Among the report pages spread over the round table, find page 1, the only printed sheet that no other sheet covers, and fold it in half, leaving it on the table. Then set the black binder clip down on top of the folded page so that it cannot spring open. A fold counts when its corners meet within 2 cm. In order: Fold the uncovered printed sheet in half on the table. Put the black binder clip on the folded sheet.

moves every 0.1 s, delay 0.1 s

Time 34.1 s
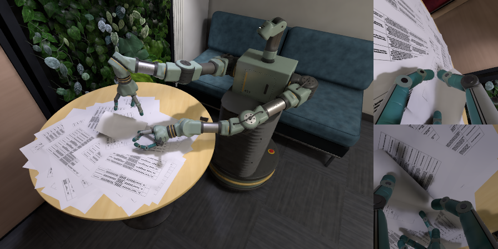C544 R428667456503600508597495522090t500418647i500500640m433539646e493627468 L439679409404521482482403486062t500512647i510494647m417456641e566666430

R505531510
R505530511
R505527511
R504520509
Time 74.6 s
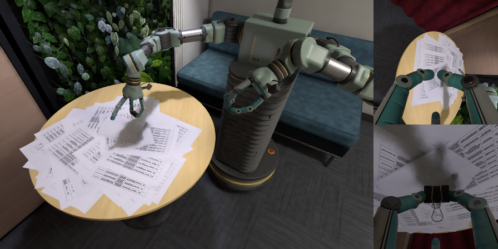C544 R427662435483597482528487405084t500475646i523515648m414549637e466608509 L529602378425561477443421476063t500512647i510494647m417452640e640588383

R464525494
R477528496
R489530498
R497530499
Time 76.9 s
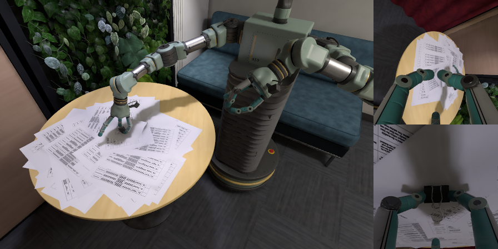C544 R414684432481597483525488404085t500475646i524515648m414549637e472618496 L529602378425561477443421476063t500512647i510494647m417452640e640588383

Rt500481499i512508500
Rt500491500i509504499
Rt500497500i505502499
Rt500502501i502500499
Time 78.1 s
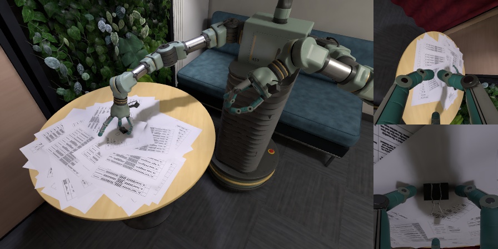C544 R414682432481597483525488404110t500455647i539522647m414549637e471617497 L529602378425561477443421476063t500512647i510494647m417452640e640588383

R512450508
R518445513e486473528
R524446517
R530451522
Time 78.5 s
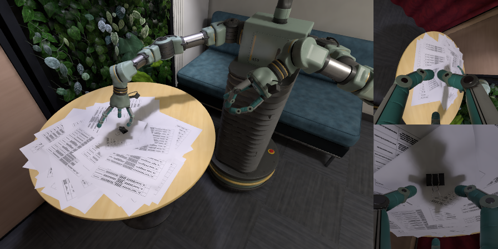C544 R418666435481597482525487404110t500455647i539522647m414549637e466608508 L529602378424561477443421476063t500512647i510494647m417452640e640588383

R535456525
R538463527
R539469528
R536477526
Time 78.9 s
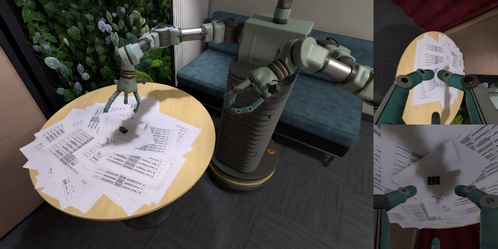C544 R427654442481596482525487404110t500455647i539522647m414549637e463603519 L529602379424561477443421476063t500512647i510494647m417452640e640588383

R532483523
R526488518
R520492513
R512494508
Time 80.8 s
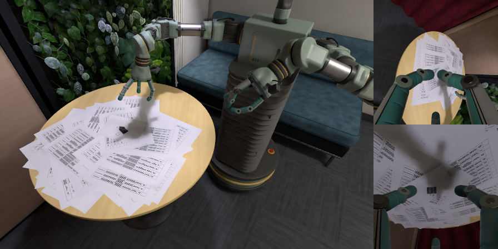C544 R440647451481597483525487404110t500455647i539522647m414549637e462599531 L529602379425561477443421476063t500512647i510494647m417452640e640588383

hold
hold
hold
hold
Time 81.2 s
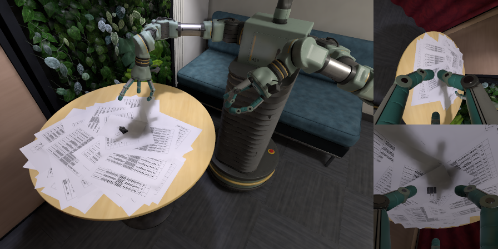C544 R440647451481597483525487404110t500455647i539522647m414549637e462599531 L529602378425561477443421476063t500512647i510494647m417452640e640588383

done
